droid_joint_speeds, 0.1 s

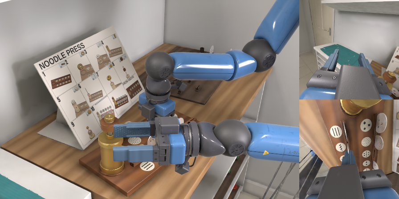R joints -34 25 76 -6 -101 -27, 509 47 94, 5 -9 -99, 86 -50 9, 1. L joints 15 -18 118 2 -10 -2, 532 336 269, 97 25 0, 25 -97 -1, 63. Torso joints 805. Base. Camera 384 842 670, 15 -85 -50, -98 -18 1

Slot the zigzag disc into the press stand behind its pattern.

[0.00, 0.00, -0.05, 0.00, 0.05, 0.00, 1.00, 0.00, 0.00, 0.00, 0.00, 0.00, 0.00, 0.32, 0.000, 0.000, 0.000, 0.00]
